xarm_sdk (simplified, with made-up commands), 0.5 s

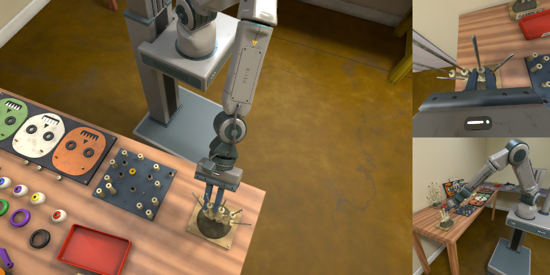R 411 -537 122, 18 -67 -72, -98 -12 -13, 16. Base. Camera 474 -728 871, -20 43 -88, 88 48 3
arm.set_servo_cartesian([411.4, -537.0, 122.4, -169.7, -43.2, -90.2])
arm.set_gripper_position(125)
base.move(0.0, 0.0, 0.0)

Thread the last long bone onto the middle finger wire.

arm.set_servo_cartesian([386.0, -499.6, 122.3, -170.2, -43.5, -92.1])
arm.set_gripper_position(202)
